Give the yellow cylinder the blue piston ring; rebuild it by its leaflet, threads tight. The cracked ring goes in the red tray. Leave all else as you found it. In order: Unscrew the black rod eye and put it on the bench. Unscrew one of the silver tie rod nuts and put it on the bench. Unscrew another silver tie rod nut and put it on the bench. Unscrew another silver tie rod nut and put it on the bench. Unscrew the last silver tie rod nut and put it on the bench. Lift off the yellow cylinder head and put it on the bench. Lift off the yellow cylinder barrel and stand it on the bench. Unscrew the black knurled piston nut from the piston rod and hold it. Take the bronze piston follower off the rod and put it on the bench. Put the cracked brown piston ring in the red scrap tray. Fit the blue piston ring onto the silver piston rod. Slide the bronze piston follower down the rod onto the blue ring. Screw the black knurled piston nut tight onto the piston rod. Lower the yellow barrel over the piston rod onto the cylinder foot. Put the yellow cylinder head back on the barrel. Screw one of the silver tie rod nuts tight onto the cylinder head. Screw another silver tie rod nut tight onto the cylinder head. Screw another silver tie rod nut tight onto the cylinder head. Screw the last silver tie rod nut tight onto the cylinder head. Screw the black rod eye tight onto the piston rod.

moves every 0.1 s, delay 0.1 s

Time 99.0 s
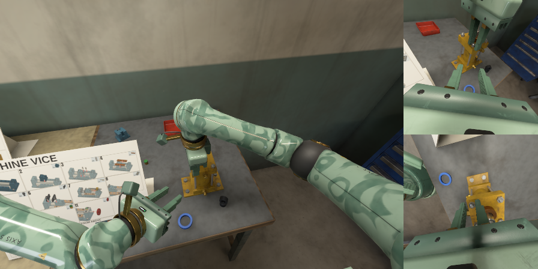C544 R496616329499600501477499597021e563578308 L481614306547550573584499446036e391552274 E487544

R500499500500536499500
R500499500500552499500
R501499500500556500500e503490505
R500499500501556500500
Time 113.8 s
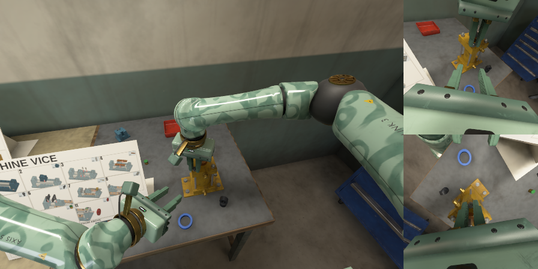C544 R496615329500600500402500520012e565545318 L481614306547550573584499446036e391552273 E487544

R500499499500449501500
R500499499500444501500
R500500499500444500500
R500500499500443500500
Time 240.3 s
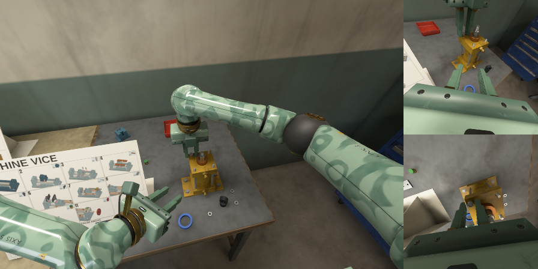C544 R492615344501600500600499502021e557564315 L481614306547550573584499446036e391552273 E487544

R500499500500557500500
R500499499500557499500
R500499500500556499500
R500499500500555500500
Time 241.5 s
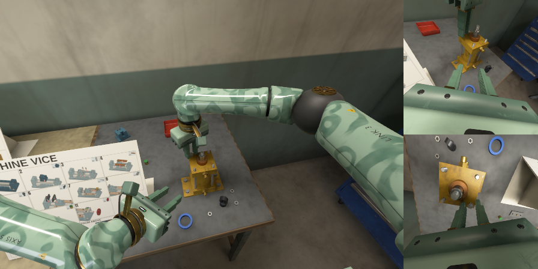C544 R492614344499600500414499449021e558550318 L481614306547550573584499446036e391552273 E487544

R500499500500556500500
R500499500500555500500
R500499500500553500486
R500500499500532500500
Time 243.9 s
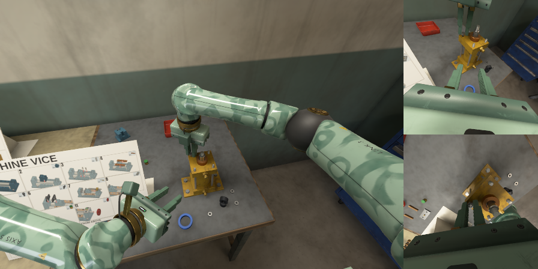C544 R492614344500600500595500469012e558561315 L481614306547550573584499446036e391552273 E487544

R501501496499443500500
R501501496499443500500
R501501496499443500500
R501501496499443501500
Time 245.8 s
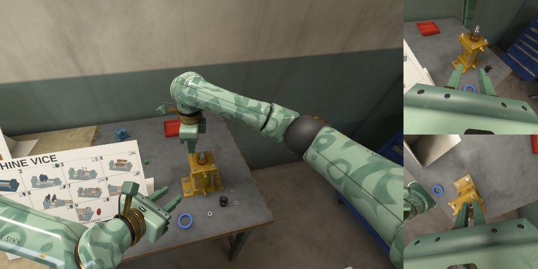C544 R494604342500600501511499599012e559564315 L481614306547550573584499446036e391552274 E487544

R521498468500532500500
R526509463499536500500e534499496
R528519460499539500500e535505493
R528528461499541500500e533509490
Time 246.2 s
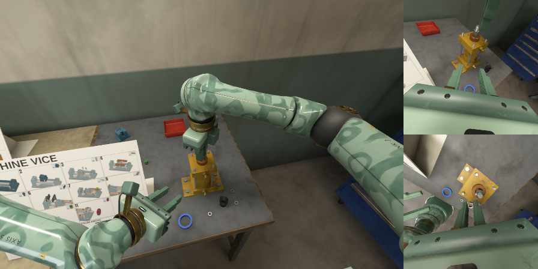C544 R502603329499600502555499584012e572560315 L481614306547550573584499446036e391552273 E487544

R526533464499542500500e529512488
R523538467499542500500e525516486
R520541471499540500500e520520485
R517544476499540500500e516523483
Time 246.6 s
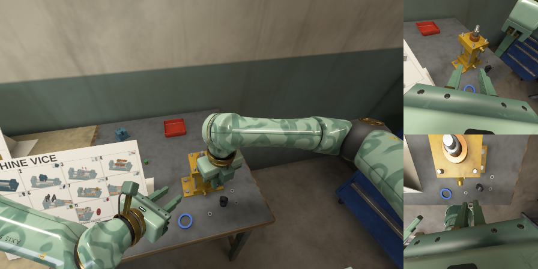C544 R514617313499600501594500535012e585565309 L481614306547550573584499446036e391552273 E487544

R512546482500539500500e511525483
R507547489500537500500
R503547495500535500500
R501538498501528500500
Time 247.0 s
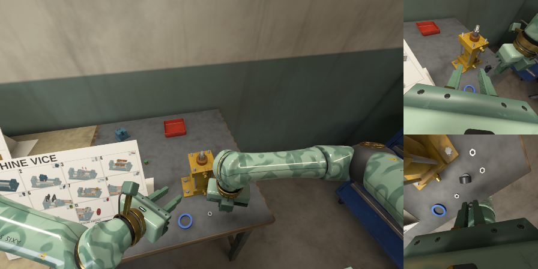C544 R519638305499600500597501475012e590576302 L481614306547550573584499446036e391552274 E487544

R500527499501520500500
R500518500500511501500
R500511500
R500505500
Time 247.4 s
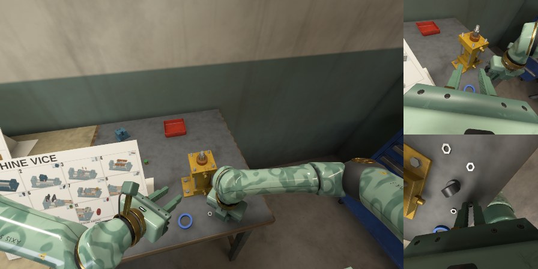C544 R519652305499600500584501446012e589583298 L481614306547550573584499446036e391552273 E487544

hold
hold
R500500500500500500510
R500500500500500500509
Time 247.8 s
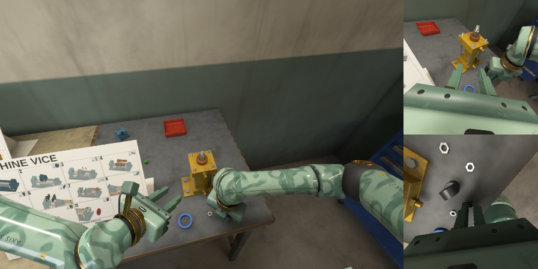C544 R519653305499600501584501445017e589583297 L481614306547550573584499446036e391552273 E487544

hold
hold
R499493500500498500500
R499480500500495500500
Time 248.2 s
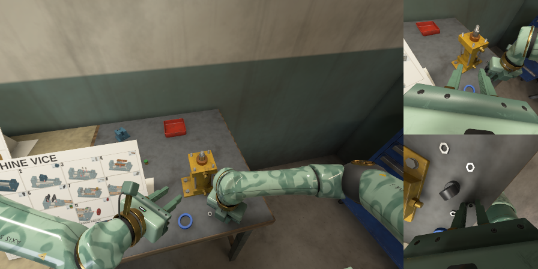C544 R519653305499600501584501446021e589583297 L481614306547550573584499446036e391552273 E487544

R499467503500491500540
R496458507500487500540
R493453512500484499540
R490452517500484499540
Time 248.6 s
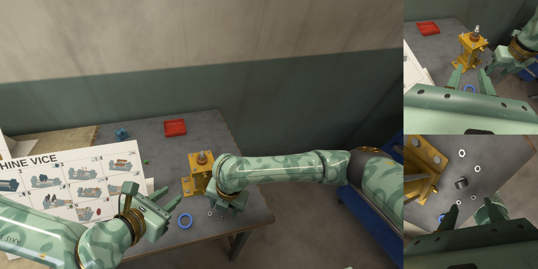C544 R518637307499600501592502460070e590577302 L481614306547550573584499446036e391552273 E487544

R488455522500484500536
R487457525500484500500
R485459528500484500500
R483462531500484500500
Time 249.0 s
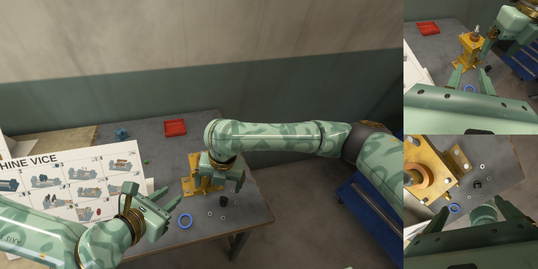C544 R513618317499600501599501484106e585565309 L481614306547550573584499446036e391552273 E487544

R482468531500485500500
R482475532500486500500e476490509
R484486529500488500500e477498506
R488498522500490500500
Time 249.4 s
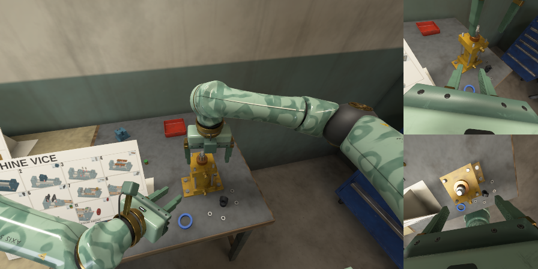C544 R505605331499600501600501507106e576557315 L481614306547550573584499446036e391552273 E487544

R492509515501492500500
R495517509501493500500
R498519505501495500500
R499517502501497500500
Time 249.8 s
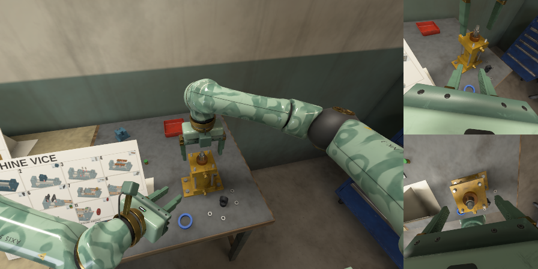C544 R502609338500600500598500519106e570560315 L481613306547550573584499446036e391552273 E487544

R500512500
hold
hold
hold
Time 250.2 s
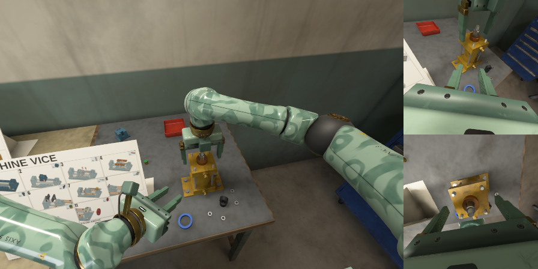C544 R501613338500600501598500521106e569564314 L481613306547550573584499446036e391552273 E487544

R500500499
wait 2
R500507500
R500514500499500500500
R500516500
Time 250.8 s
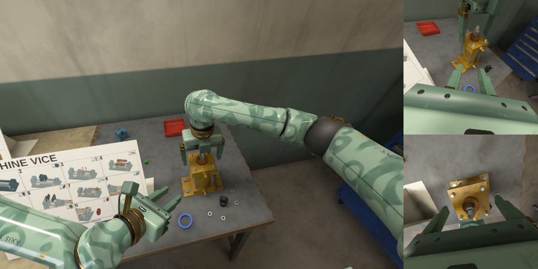C544 R501616338500600501598500521106e569565314 L481613306547550573584499446036e391552273 E487544

R500514500
R500508499
R500502499
hold
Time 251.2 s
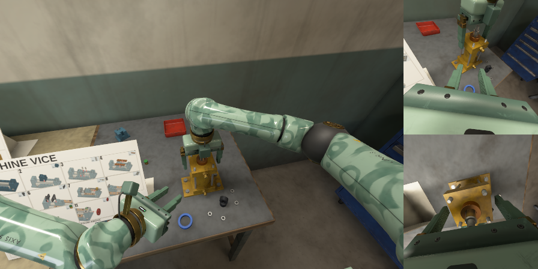C544 R501621338500600500598500521106e568568312 L481613306547550573584499446036e391552273 E487544

hold
R500500500500500500460
R500499500500500500460
R500499499500500500460
R500499499500500500490
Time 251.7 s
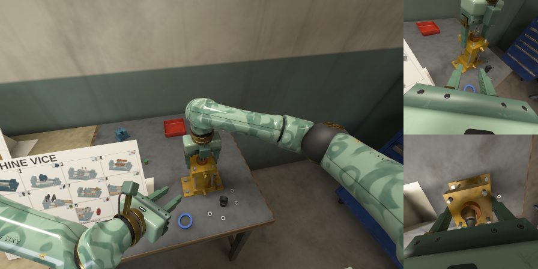C544 R501621338500600500598500521084e568568312 L481613306547550573584499446036e391552273 E487544

R500499499500500500490
R500499499500500500490
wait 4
R500492499
R500483500
R500468500
R500457499
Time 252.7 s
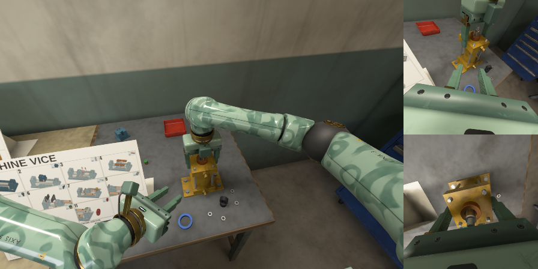C544 R501619338500600500598500521084e569567312 L481613305547550573584499446036e391552273 E487544

R499453500
R500450501501501501500
R503459504501506501500
R508474508500511500500
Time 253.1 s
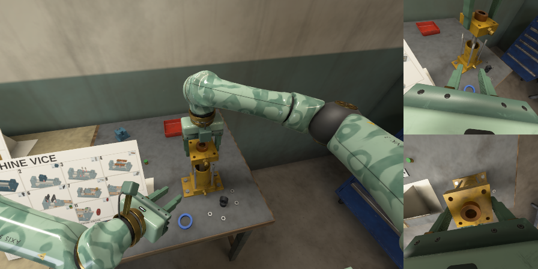C544 R502599338499600501598501519084e570553316 L481613306547550573584499446036e391552273 E487544

R516490515500517500500
R523502522501521500500
R528513526501526500500
R531522527500530500500
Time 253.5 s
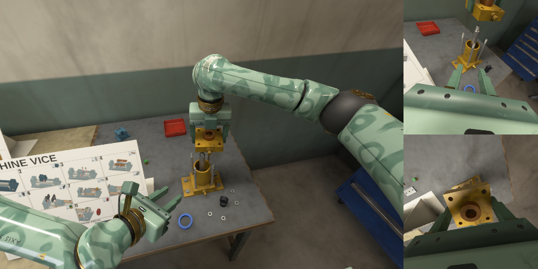C544 R508598344500600501600501496084e574551316 L481613305547550573584499446036e391552273 E487544

R530529526500531500500
R528532525500531500500
R525534522500531500500
R523536520501531499500
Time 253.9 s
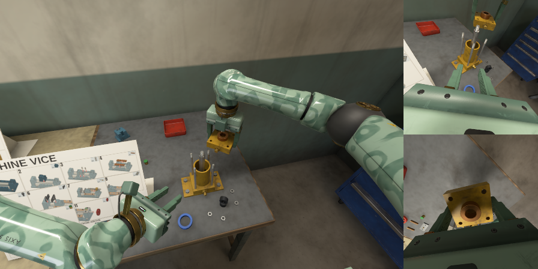C544 R521612357499600500587501451084e579558313 L481613305547550573584499446036e391552273 E487544

R520539517501531499500
R517541514500531500500
R512541510500530500500
R508539506501528500500
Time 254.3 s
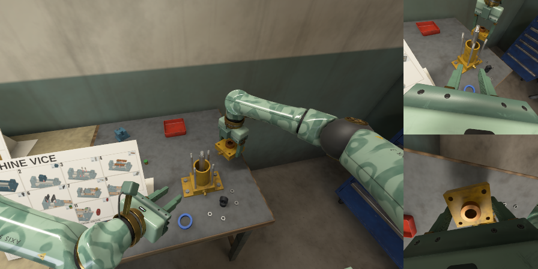C544 R530632365499600500554501416084e577566311 L481613305547550573584499446036e391552273 E487544

R504530502501521500500
R500520499500514500500
R498511499500507500500
R499506499
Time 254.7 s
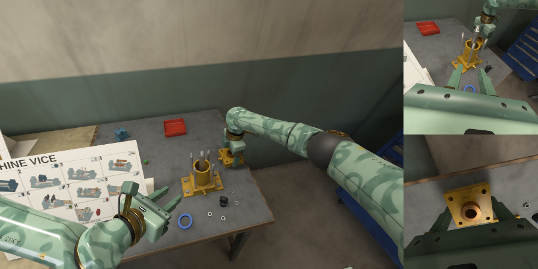C544 R532649367499600500522500402084e570573309 L481613305547550573584499446036e391552273 E487544

R499499500501500500500
hold
R500496499
hold
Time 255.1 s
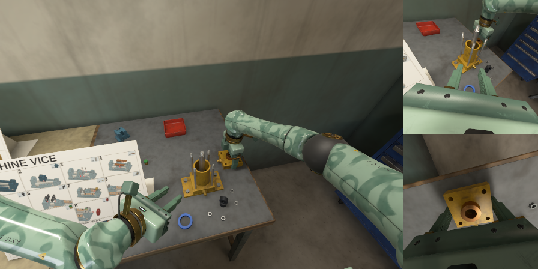C544 R532651367499600501521501402084e570574309 L481613305547550573584499446036e391552273 E487544

hold
R500500499500500500520
hold
hold
hold
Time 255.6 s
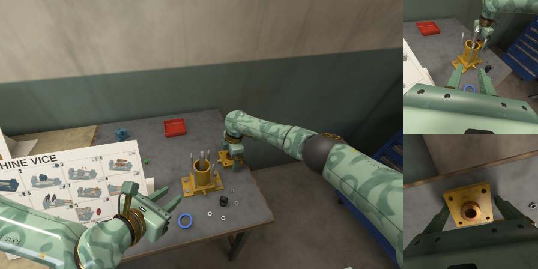C544 R532651368499600501521501402104e570574310 L481613306547550573584499446036e391552274 E487544

R500493499
R500480499
R499470499
R497465497
